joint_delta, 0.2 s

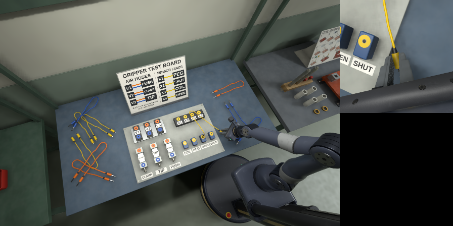R joints -19 19 121 26 18 -41, 405 147 47, 34 25 -91, 59 -81 0, 13. Torso joints 438. Base. Camera 241 605 1086, 35 -16 -92, -34 -94 3

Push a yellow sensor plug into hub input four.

R564501444497600398487 B500500500
